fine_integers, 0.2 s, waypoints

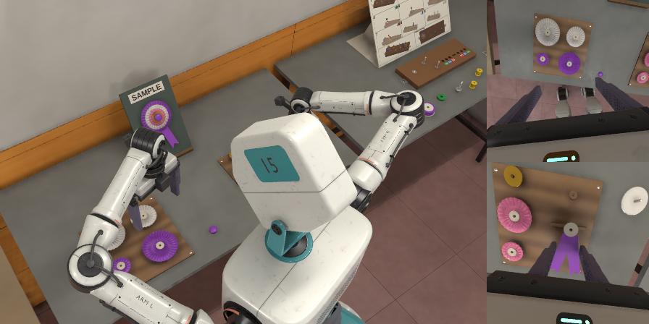R 340 -480 838, 0 0 -100, -29 -96 0, 54. L 439 31 1039, 0 0 -100, 0 -100 0, 128. Base. Camera -184 558 2251, 35 -51 -79, -79 -61 4
33995,-48047,83850,-31077,4551,27,5437,43922,3133,103856,31413,-2,2,12800,0,0,0

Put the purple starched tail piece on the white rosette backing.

34676,-50989,83696,-31038,4551,336,4560,43929,3122,103850,31414,0,1,12800,-4,1,0
